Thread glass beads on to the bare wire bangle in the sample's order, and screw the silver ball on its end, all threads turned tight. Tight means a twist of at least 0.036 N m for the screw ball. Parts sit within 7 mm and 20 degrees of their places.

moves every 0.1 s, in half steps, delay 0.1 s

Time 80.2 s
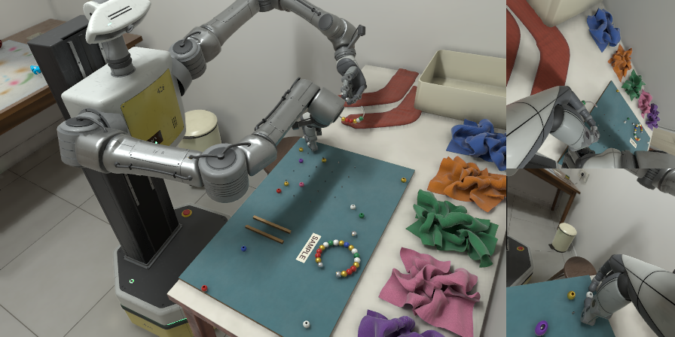C540 R525692500500600502483498598002t517537622i519565624m507547580r489543571e468641416 L554660511455517412442420514001t517461634i517437635m507451568r489453560e497611619

R497500497t500501499i500499499 Lt507485495
Rt500503498i501496498m500500499r500500499 Lt507485495
Rt500506497i501493496m500500496r500500497 Lt507485495
Rt500507498 Lt507485495
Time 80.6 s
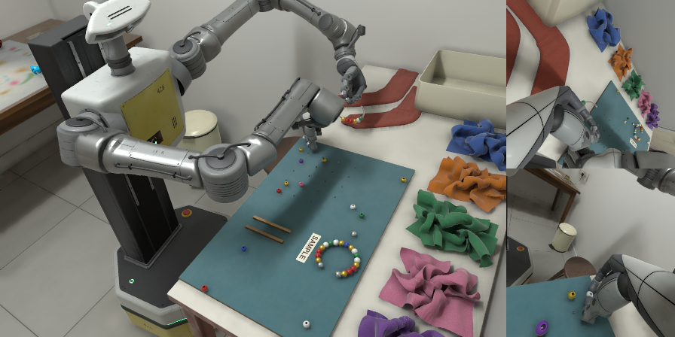C540 R525692500500600502483498598000t518539622i519564623m507547580r489543570e468641415 L554661511455517412442420514001t517461634i517437635m507451568r489453560e497611619

R497496500t500507498m500500496r500500497 Lt507485495
R497488500t500507498i501494498m500500497r500500497 Lt507485495
R497478500t500507498m500500497r500500497e504484507 Lt507485495
R497464500t500506498m500500497r500500497 Lt507485495
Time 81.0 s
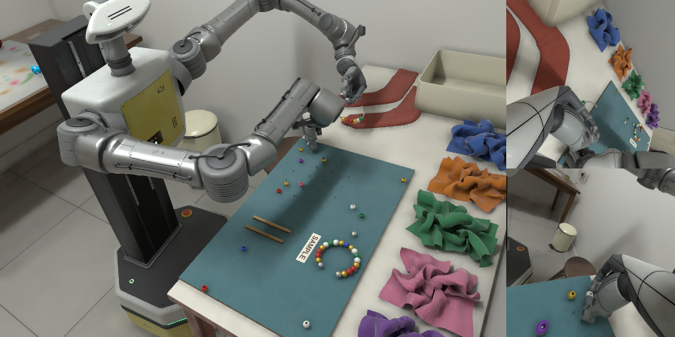C540 R525691500500600502483498598000t518540622i519563623m507547574r489544566e468640415 L554661511455517412442420514001t517461634i517437635m507451568r489453560e497610619

R501450499500504497500t500507498i501493497m500500497r500501497 Lt507485495
R507440496503514494500 Lt507485495
R516440494505524490500t500507498m500500497r500501497 Lt507485495
R522456491506530486500t500507498r500501498 Lt507485495
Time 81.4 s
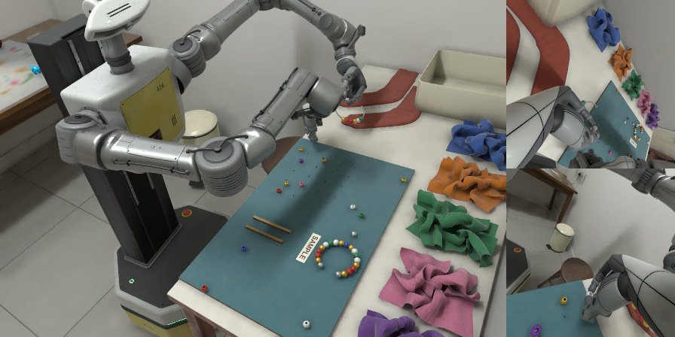C540 R526681499503600503489497599000t518540622i519563623m507547571r489544563e467633412 L554661511455517412442420514001t517461634i517437635m507451568r489453560e497610619

R524470491506534483500t500507498m500501498e485474468 Lt507485495
R526478493506536483500t500507497r500502499 Lt507485495
R526478493506536483500t500507497m500501499 Lt507485495
R526476493508536482500t500507497m500501499 Lt507485495
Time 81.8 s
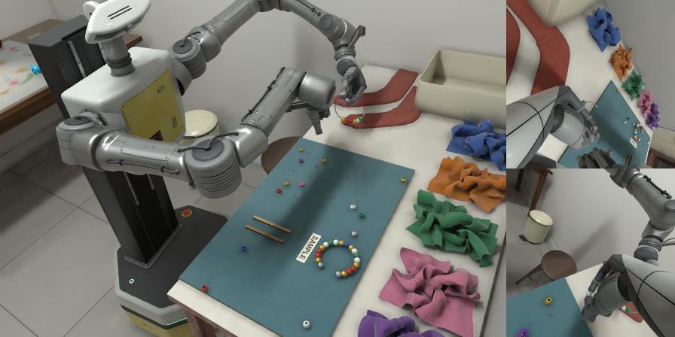C540 R532675498515599505514493599000t518540622i519563623m507548569r489546561e464628406 L554661511455517412442420514001t517461634i517437635m507451568r489453560e497611619

R524478491508534482500t500507498 Lt507485495
R523480493509534483500t500506498 Lt507485495
R524480494509536483500t500507498 Lt507485495
R524478494508536482500t500507498 Lt507485495
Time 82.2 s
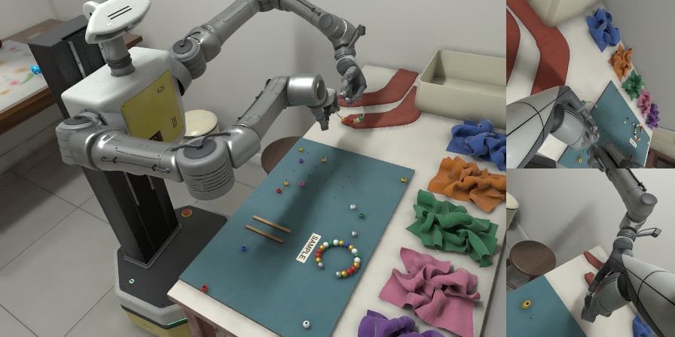C540 R539670497527596505537485592000t518540622i519563623m507549568r489547560e461626402 L554660511455517412442420514001t517461634i517437635m507451568r489453560e497611619

R524478494508536482500t500507498 Lt507485495
R524480494508536482500t500507497 Lt507485495
R527480494508536482500t500507497 Lt507485495
R527478494506536483500t499507497 Lt507485495
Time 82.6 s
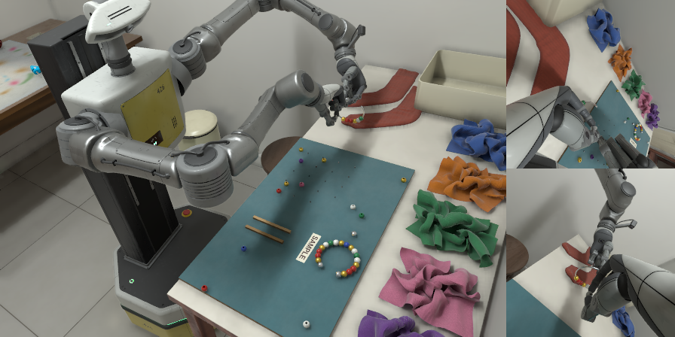C540 R545666495540592501557474578000t518540622i519563623m507549568r489547560e462632402 L554660511455517412442420514001t517461634i517437635m507451568r489453560e497611619

R528480499506536483500t499507498 Lt507485495
R532480503506536483500t499506498 Lt507485495
R537482517505532485500t499507498 Lt507485495
R542488540503522489500t499507497 Lt507485495
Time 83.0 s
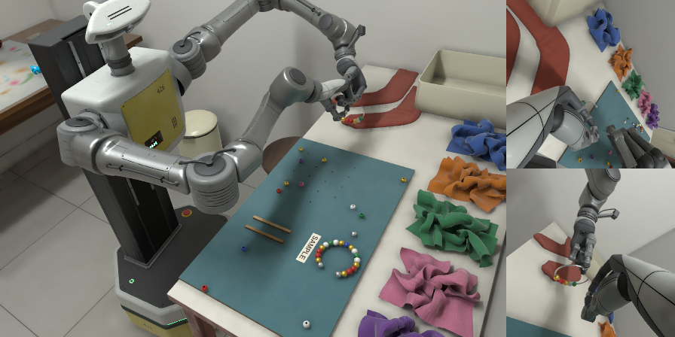C540 R552662495549587494571464560000t518540622i519563623m507549568r489547560e465640409 L554660511455517412441420514001t517461634i517437635m507451568r489453560e497611619

R540494553502512493500t499507497 Lt507485495
R532496547500506494500t499507497 Lt507485495
R520496531t499507498 Lt507485495
R506498513t499506498i501492497 Lt507485495
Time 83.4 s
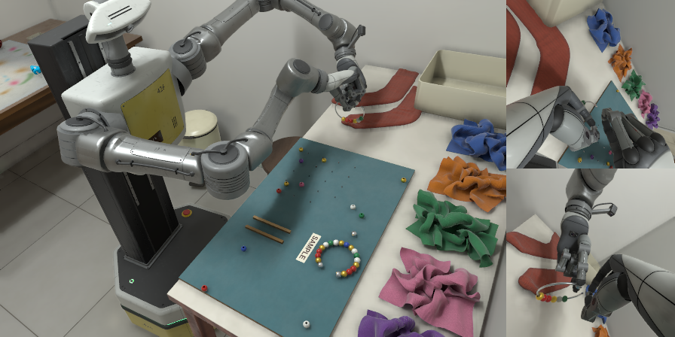C540 R561660505552585491574460554000t518540622i519563623m507549568r489547560e470641421 L554661511455517412442420514001t517461634i517437635m507451568r489453560e497611619

Rt499506498 Lt507485495
Rt499507497 Lt507485495
Rt499507497 Lt507485495
R499502499t499507497 Lt507485495
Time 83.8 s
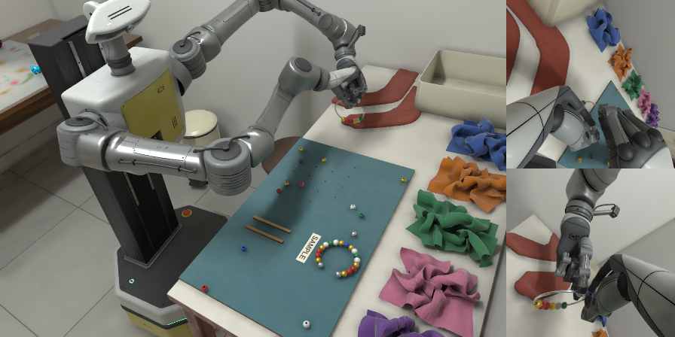C540 R561660505553585491574459554000t518540622i519563623m507549568r489547560e470641421 L554660511455517412441420514001t517461634i517437635m507451568r489453560e497611619

R503510497501500501500t499507498 Lt507485495
R504514496t499507498 Lt507485495
R506514497501500501500t499507498 Lt507485495
R504510499t499507497 Lt507485495
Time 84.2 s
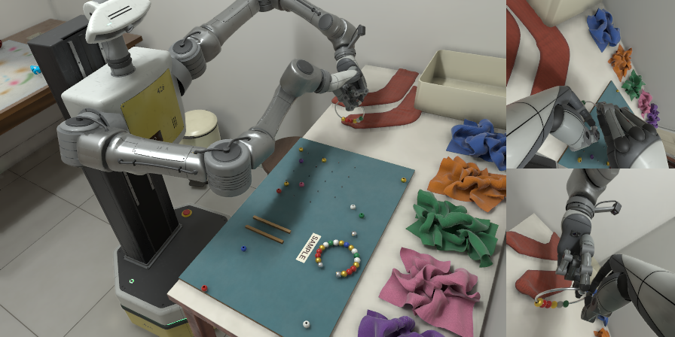C540 R562663505552585492574460553000t518539622i519563623m507549568r489547560e470643421 L554661511455517412442420514001t517461634i517437635m507451568r489453560e497611619

R504508499t499507497 Lt507485495
R503506497t499507497 Lt507485495
Rt499507498 Lt507485495
Rt499507498 Lt507485495
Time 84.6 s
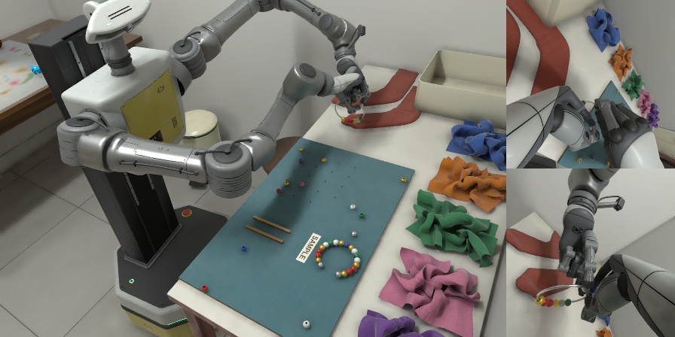C540 R564665505552585492574460553000t518539622i519562623m507549568r489547560e470644422 L554660511455517412442420514001t517461634i517437635m507451568r489453560e497611619

Rt499507498 Lt507485495
Rt499507497 Lt507485495
Rt500504498i501496498 Lt507485495
Rt500501500i500499500 Lt507485495
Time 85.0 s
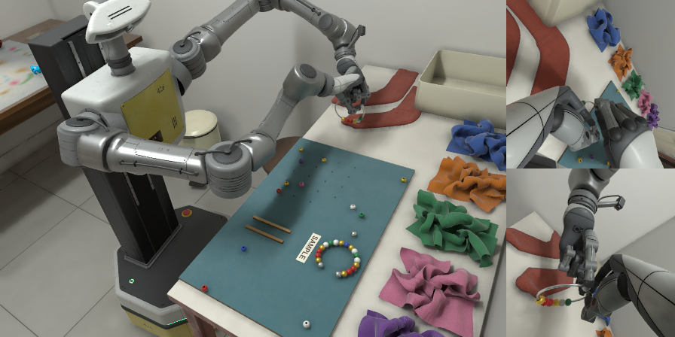C540 R564665505552585492574460553000t518539622i519562623m507549568r489547560e470644422 L554660511455517412442420514001t517461634i517437635m507451568r489453560e497611619

Rt500499500i500501500 Lt507485495
Lt508485495
Rt500499500i500501500 Lt508485495
R497498500t500499500i500501500 Lt508485495
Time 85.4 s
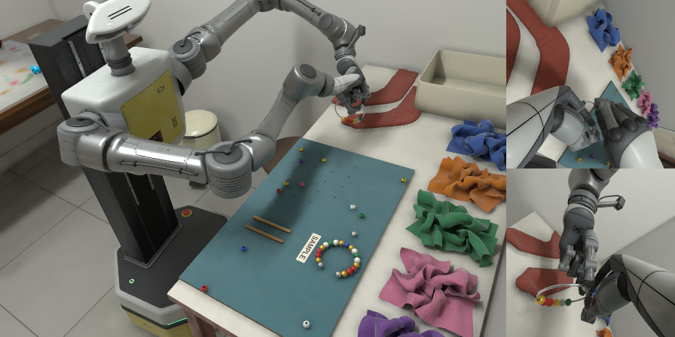C540 R564665505552585492574460553002t518538622i519564624m507549568r489547560e470644422 L554660511455517412442420514001t517461634i517437635m507451568r489453560e497611619

Rt499495500i499504500 Lt508485495
Rt499494500i499505500m500499505r500498505 Lt508485495
Rt499496500m500499506 Lt508485495
Rm499500506r500499506 Lt508485495
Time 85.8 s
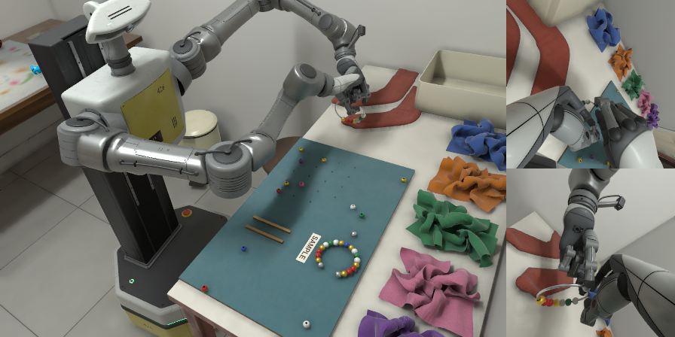C540 R564665505552585492574460553009t517533622i518569624m507548571r489545563e470644422 L554660511455517412442420514001t517461634i517437635m507451568r489453560e497611619

R493492498m499500507r500499506 Lt508485495
R485482498r500499505 Lt508485495
R475476487m500500502 Lt508485495
R464480463m500500502r500499502 Lt508485495
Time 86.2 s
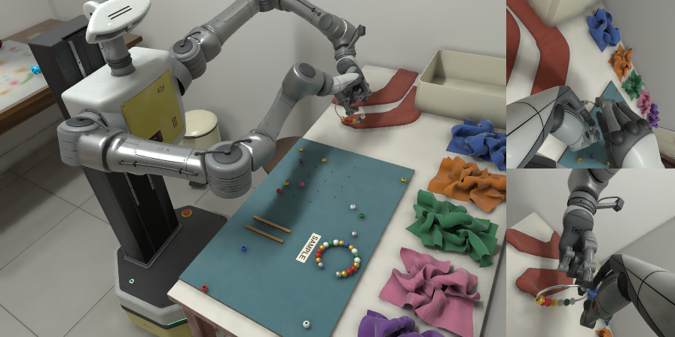C540 R562663505552585492574460553010t517532622i518570624m506547578r489544570e469643420 L554661511455517412442420514001t517461634i517437635m507451568r489453560e497611619

R450496442501500504500e478494437 Lt508485495
R434514439502500514500 Lt508485495
R420528451503502524500m500500501 Lt508485495
R412538472505502533500m500500501 Lt508485495
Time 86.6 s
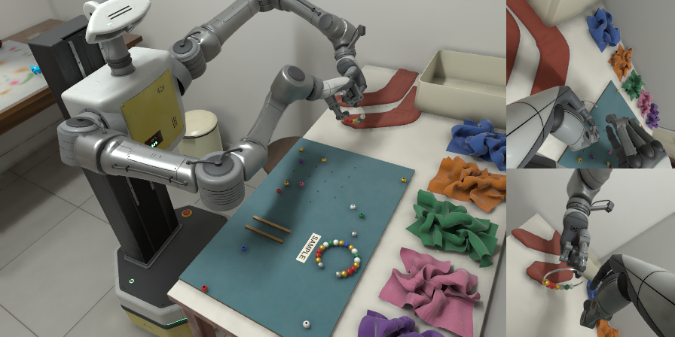C540 R550664494547588493577464553010t517532622i518570624m507547579r489543571e464643406 L554660511455517412442420514001t517461634i517437635m507451568r489453560e497611619

R410544490507502537500 Lt508485495
R409546501507500540500 Lt508485495
R413544503507500540500 Lt508485495
R421540502505500536500 Lt508485495
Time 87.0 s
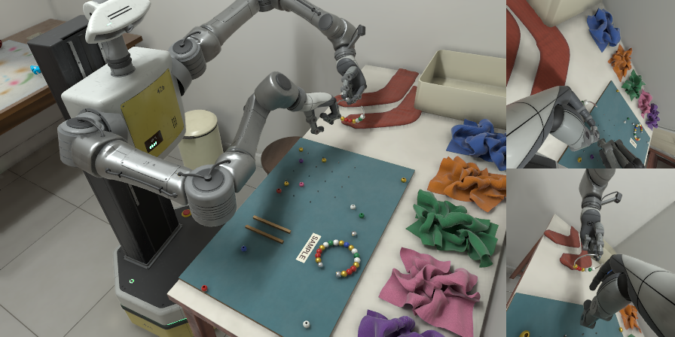C540 R531674492523597497584481551010t517532622i518570624m507547580r489543571e460644401 L554660511455517412442420514001t517461634i517437635m507451568r489453560e497611619

R435532503504500531500e495496491 Lt508485495
R449524500503500524500 Lt508485495
R466514501502502517500 Lt508485495
R482508501 Lt508485495
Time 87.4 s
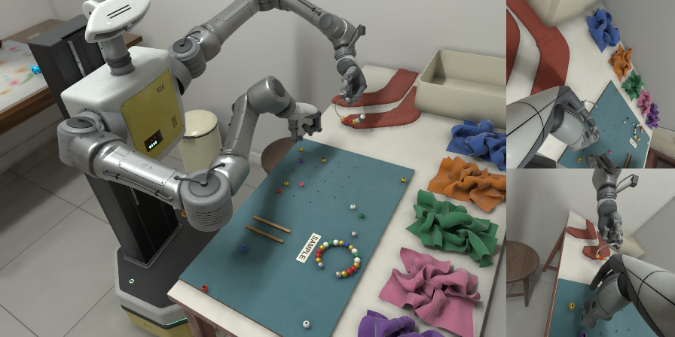C540 R518680493504600500586496550010t517532622i518570624m507547580r489543571e459645399 L554660511455517412441420514001t517461634i517437635m507451568r489453560e497610619

Lt508485495
Lt508485495
Lt508485495
R497506500 Lt508485495
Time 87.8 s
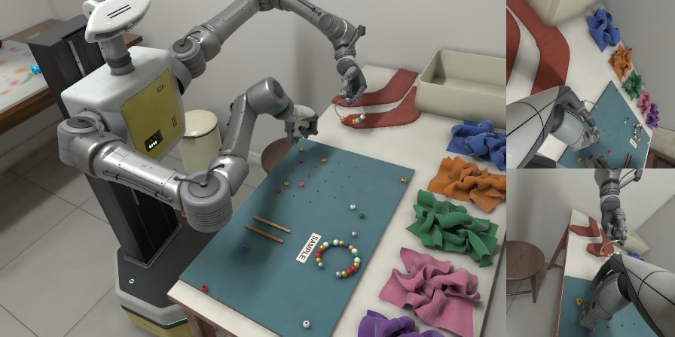C540 R517681493502600500587498550010t517532622i518570624m507547580r489543571e459645399 L554661511455517412442420514001t517461634i517437635m507451568r489453560e497610619

R497524503 Lt508485495
R497538503 Lt508485495
R499540501 Lt508485495
R497534500 Lt508485495
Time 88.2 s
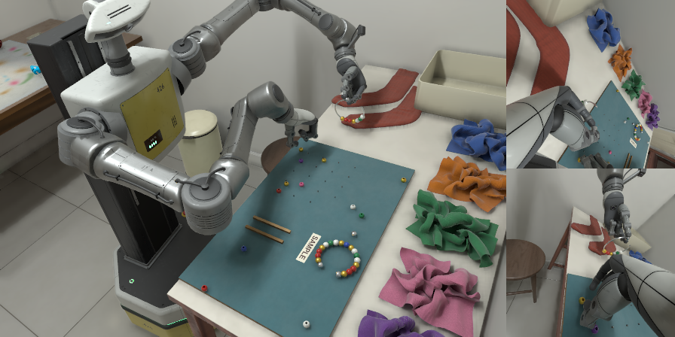C540 R517687493501600500587499550010t517532622i518570624m507547580r489543571e459649399 L554661511455517412442420514001t517461634i517437635m507451568r489453560e497610619

R497526500 Lt508485495
R497518500 Lt508485495
Lt508485495
Lt508485495
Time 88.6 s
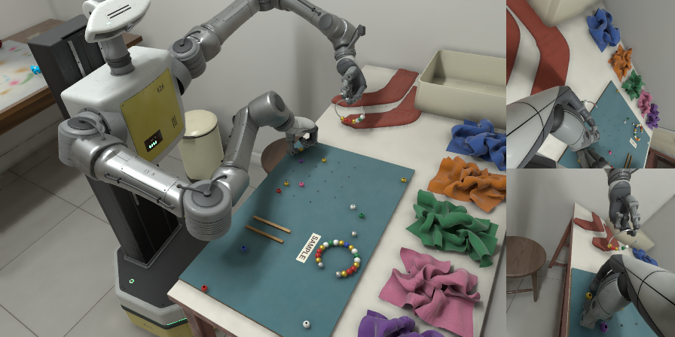C540 R517692493502600500587498550010t517532622i518570624m507547580r489543571e458652399 L554660511455517412441420514001t517461634i517437635m507451568r489453560e497610619

Ri500499500 Lt508485495
Lt508485495
Rt501504500i501496500 Lt508485495
Rt501505500i501495500 Lt508485495
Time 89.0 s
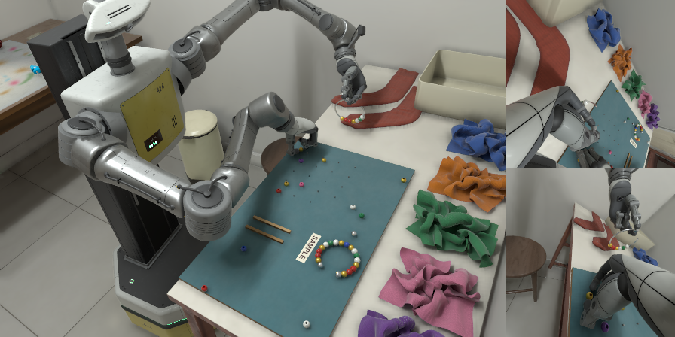C540 R517692493502600500587498550010t517532622i518570624m507547580r489543571e458653399 L554660511455517412442420514001t517461634i517437635m507451568r489453560e497610619

Rt501505500i501495500 Lt508485495
Rt501505500i500495500 Lt508485495
Rt501505500i500495500 Lt508485495
Rt501505500i500495500 Lt508485495
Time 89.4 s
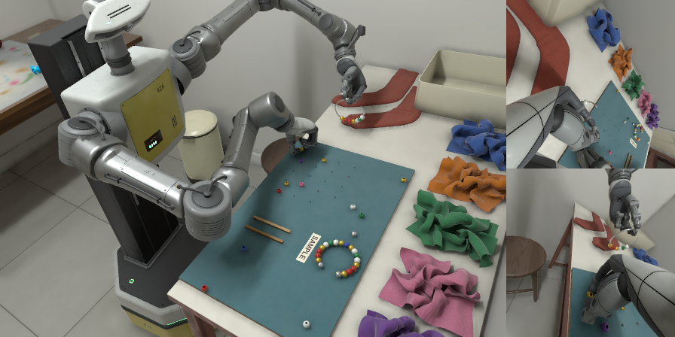C540 R517692493502600500587498550001t518538623i519565624m507547580r489543571e458652399 L554660511455517412442420514001t517461634i517437635m507451568r489453560e497610619

Rt500502499i500497498 Lt508485495
Rt500504498i501494497m500500498r500501498 Lt508485495
Rt501507496i502491495m500500496r500500497 Lt508485495
Rt500508497i501492497r500500497 Lt508485495
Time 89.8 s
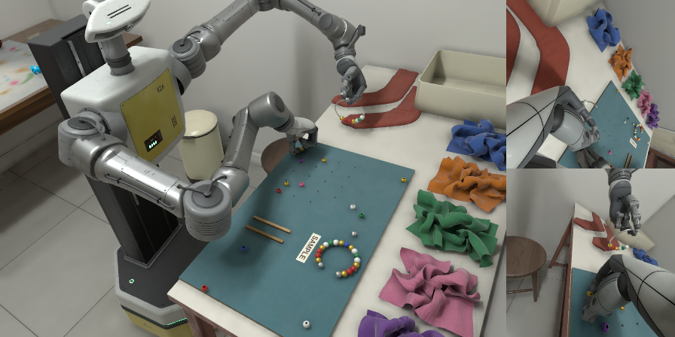C540 R517692493502600500587498550000t518540622i519564624m507547579r489544570e458653399 L554661511455517412442420514001t517461634i517437635m507451568r489453560e497610619

R497496500t500508497m500500497r500500497 Lt508485495
R497490500t500508498i501493497m500500497r500500497 Lt508485495
R497480500t500507498m500500497r500500497 Lt508485495
R499468499t500507498m500500497r500500497 Lt508485495
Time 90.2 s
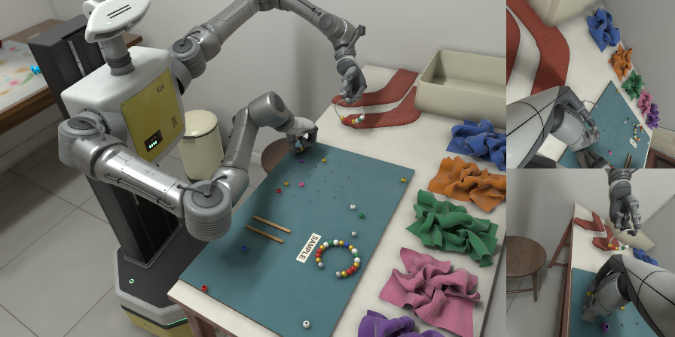C540 R517691493502600500587499550000t518540622i519563624m507547574r489543566e458651399 L554661511455517412442420514001t517461634i517437635m507451568r489453560e497610619

R503456500500498497500t500507497m500500497r500501497 Lt508485495
R514442501499498493500 Lt508485495
R530436500498500486500t500507497m500500497r500501497 Lt508485495
R551438500497500476500t500507498m500501497 Lt508485495
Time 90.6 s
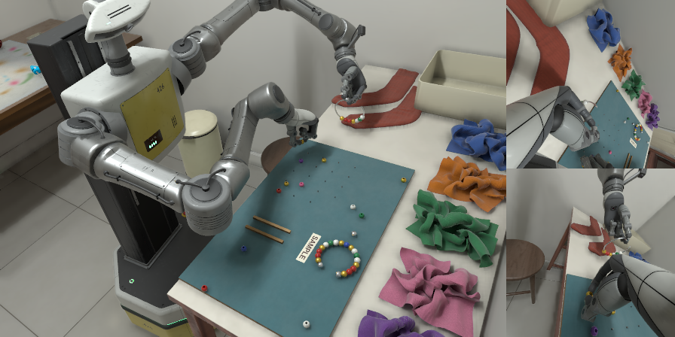C540 R520681494505600500586496550000t518540622i519563624m507547571r489544563e460645400 L554660511455517412442420514001t517461634i517437635m507451568r489453560e497610619

R568444500496500469500t500507498r500501498 Lt508485495
R574452501493500466500t500507498m500501499r500502499 Lt508485495
R574456501493500466500t500507497m500501499e513490523 Lt508485495
R575456502495498464500t500507497e510496520 Lt508485495e503502497
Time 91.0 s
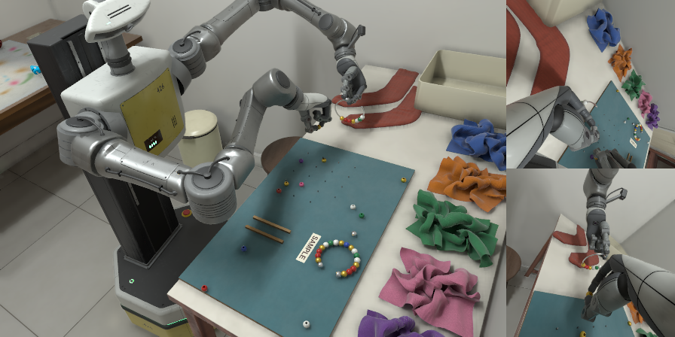C540 R535670494526597496584480551000t518540622i519563624m507548568r489546560e463641404 L554661511455517412442420514001t517461634i517437635m507451568r489453560e497610619

R575458508495498464500t500507497e514502528 Lt508485495
R577466519495500467500t500507498e519508542 Lt508485495
R571470533496500474500t500507498e523506552 Lt508485495e504506499
R556484544498500483500t500507498e524508559 Lt508485495
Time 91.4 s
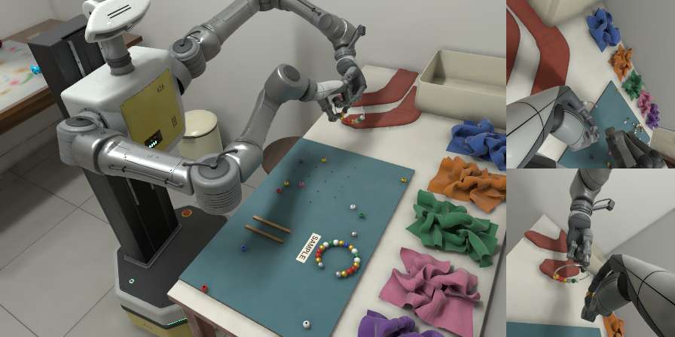C540 R552662496547588492577464553000t518540622i519563624m507549567r489547560e466641412 L554660511455517412441420514001t517461634i517437635m507451568r489453560e497610619

R540494544t500507497e521506556 Lt508485495
R525496537t500507497e514498542 Lt508485495
R513498523t500507497e508504530 Lt508485495
R504496513t500507498e503504516 Lt508485495
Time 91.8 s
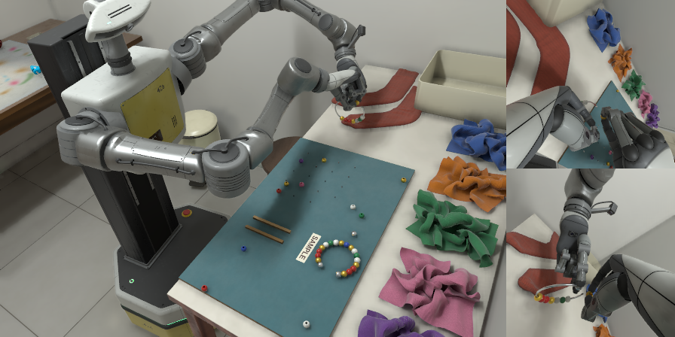C540 R561661504551586491575461553000t518540622i519563624m507549567r489547560e470641421 L554661511455517412442420514001t517461634i517437635m507451568r489453560e497611619

Rt500507498 Lt508485495
Rt500507498 Lt508485495
Rt500507497 Lt508485495
Rt500507497 Lt508485495
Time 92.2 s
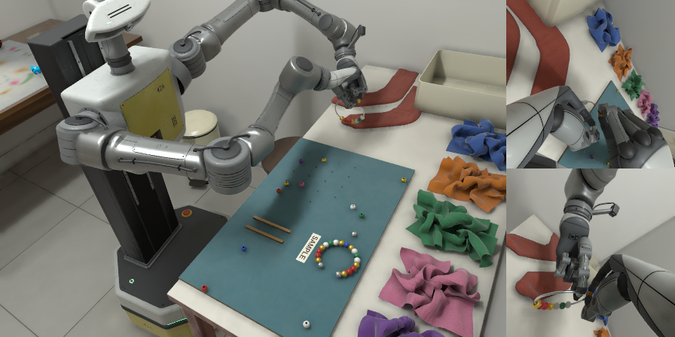C540 R561660506551586492575460553000t518540622i519563624m507549567r489547560e470641421 L554661511455517412442420514001t517461634i517437635m507451568r489453560e497611619

R499500499t500507497 Lt508485495
R500506497t500507498 Lt508485495
R503512494500498500500t500507498 Lt508485495
R504514496t500507498 Lt508485495
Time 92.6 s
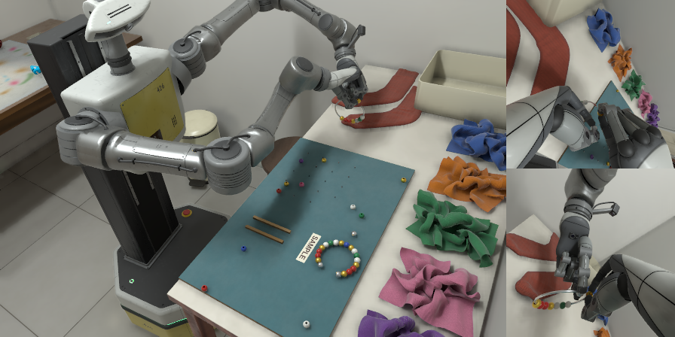C540 R562662505551586492575460553000t518540622i519563624m507549567r489547560e470642421 L554660511455517412441420514001t517461634i517437635m507451568r489453560e497611619

R504512496t500507497 Lt508485495
R504510499t500507497 Lt508485495
R504508499t500507497 Lt508485495
R501504499t499507498 Lt508485495
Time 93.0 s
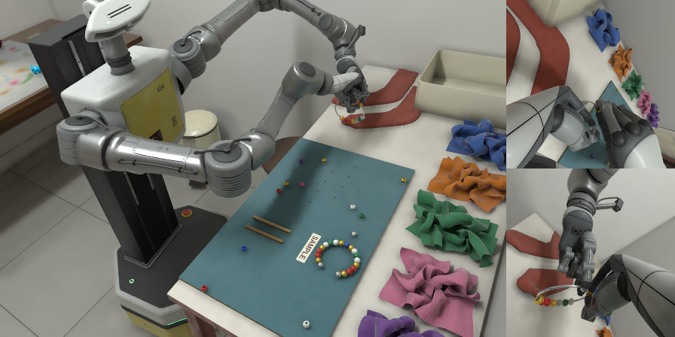C540 R563664505551586492575461553000t518540622i519563624m507549567r489547560e470644422 L554660511455517412442420514001t517461634i517437635m507451568r489453560e497611619

Rt499507498 Lt508485495
Rt499507498 Lt508485495
Rt499507497 Lt508485495
Rt499506498i501494497 Lt508485495
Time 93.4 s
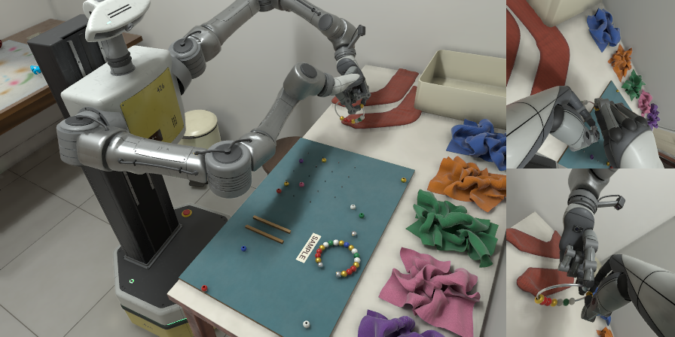C540 R563665505551586492575460553000t518540622i519563624m507549567r489547560e470644422 L554660511455517412442420514001t517461634i517437635m507451568r489453560e497611619

Rt500502499i501498499 Lt508485495
Rt500499500i500501500 Lt508485495
Lt508485495
Rt500499500 Lt508485495
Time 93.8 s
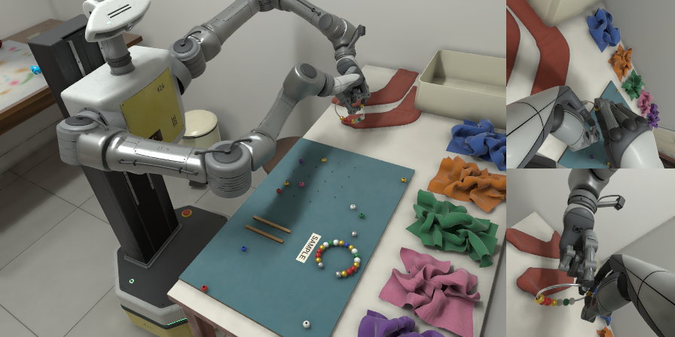C540 R563665505551586492575460553001t518539622i519565624m507549567r489547560e470644422 L554660511455517412442420514001t517461634i517437635m507451568r489453560e497611619

Rt500499500i500501500 Lt508485495
Rt500497500i500503500 Lt508485495
Rt499493500i499506500m500499503r500499503 Lt508485495
Rt499494500i499504500m500499506r500498506 Lt508485495
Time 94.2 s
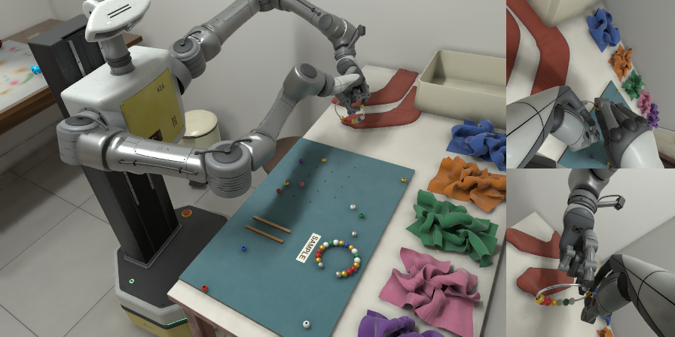C540 R563665505551586492575460553005t517537622i519567624m507549568r489547561e470644422 L554660511455517412442420514001t517461634i517437635m507451568r489453560e497611619

Ri499501500m500500506r500497507 Lt508485495
R496496498t500499500m500500507r500498507 Lt508485495
R490488498m500500506 Lt508485495
R482476495m500500502r500500503 Lt508485495
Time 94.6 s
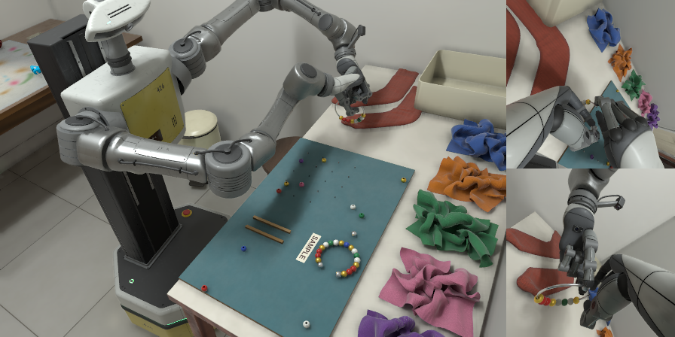C540 R563665505551586492575460553010t517532622i518570624m507548576r490543569e470643421 L554661511455517412442420514001t517461634i517437635m507451568r489453560e497611619

R470478476499500499500m500500502 Lt508485495
R460486453m500500502 Lt508485495
R451498428500498503500e468502423 Lt508485495
R443506414500494506500m500500502e460500412 Lt508485495
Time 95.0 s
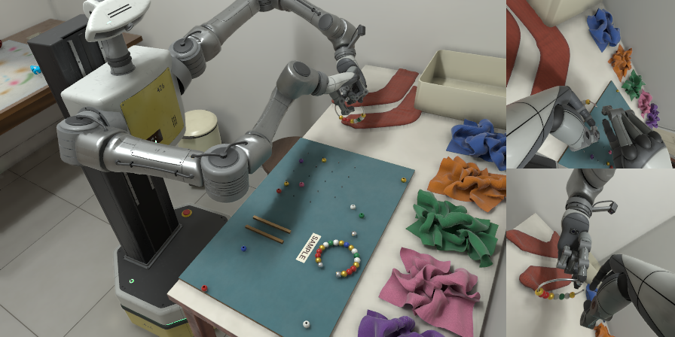C540 R557661498552585492574460554010t517532622i518570624m507547579r489543571e466643411 L554660511455517412442420514001t517461634i517437635m507451568r489453560e497611619

R435512410500490508500e451496404 Lt508485495
R432516413498486513500e442490404 Lt508485495
R431514415496484514500e438480408 Lt508485495
R428514414498484515500e433472412 Lt508485495
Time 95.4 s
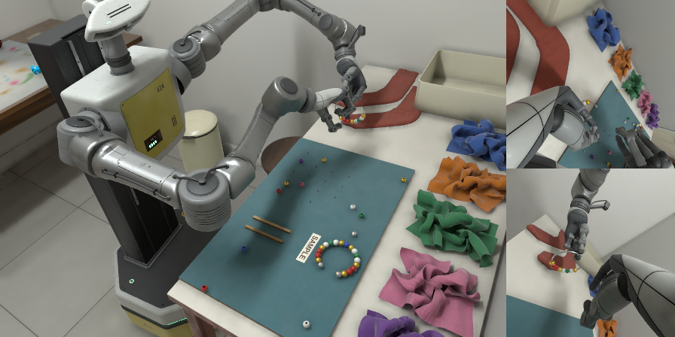C540 R544664480547588495572465560010t517532622i518570624m507547580r489544571e454641391 L554660511455517412442420514001t517461634i517437635m507451568r489453560e497610619

R426516416498484515500 Lt508485495
R428512414498482515500 Lt508485495
R428514414499482517500 Lt508485495
R428514414498482518500 Lt508485495
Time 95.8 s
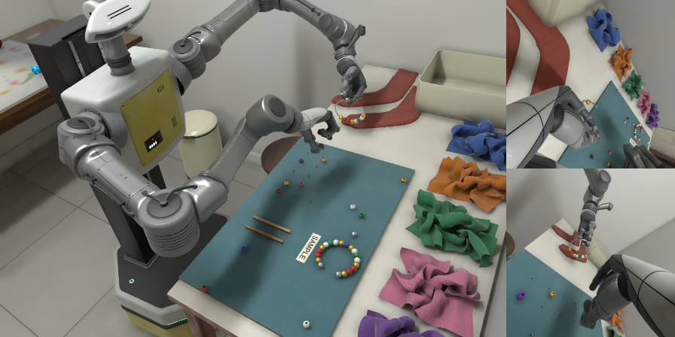C540 R529668463539592498567473569010t517532622i518570624m507547580r489543571e437635374 L554660511455517412442420514001t517461634i517437635m507451568r489453560e497611619

R428514417496482517500 Lt508485495
R428514417498482515500 Lt508485495
R428516417499482517500 Lt508485495
R429516416499482517500e418452466 Lt508485495
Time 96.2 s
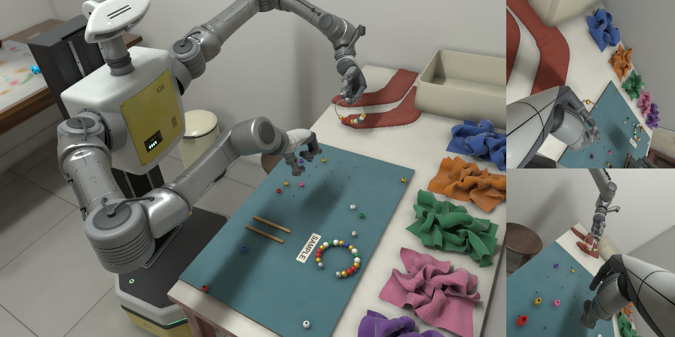C540 R513672446529596501560481578010t517532622i518570624m507547580r489543571e419627363 L554660511455517412442420514001t517461634i517437635m507451568r489453560e497611619

R428514417498482515500 Lt508485495
R429514416498484515500 Lt508485495
R428514417496484517500 Lt508485495
R429514416496482517500 Lt508485495
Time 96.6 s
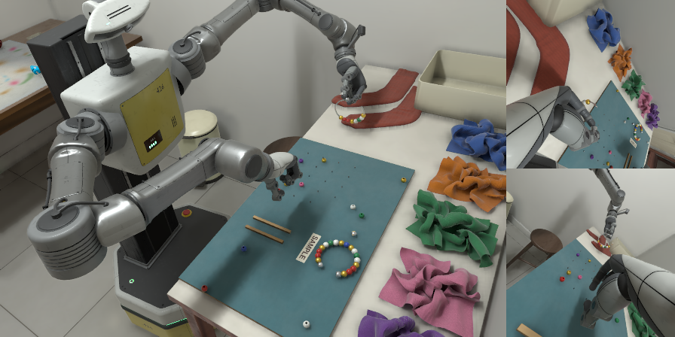C540 R498675429519598502552488585010t517532622i518570624m507547580r489543571e402621358 L554660511455517412442420514001t517461634i517437635m507451568r489453560e497611619

R429514416498482515500 Lt508485495
R429516419498482515500e445496490 Lt508485495
R434514425498484515500 Lt508485495
R442512433498486515500 Lt508485495
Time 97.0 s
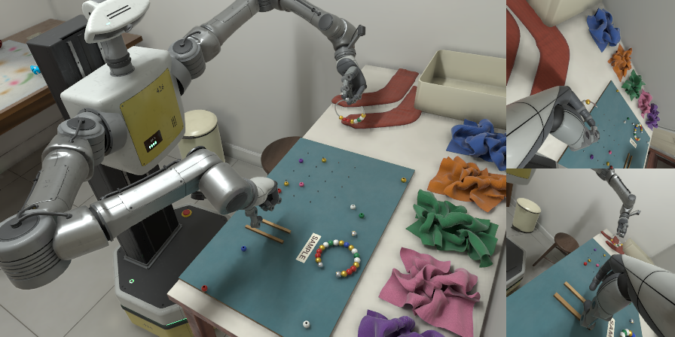C540 R483679412508600502541494591010t517532622i518570624m507547580r489543571e389620355 L554660511455517412442420514001t517461634i517437635m507451568r489453560e497611619

R454510447498488513500 Lt508485495
R465506459498490507500 Lt508485495
R480502478498494504500 Lt508485495
Lt508485495
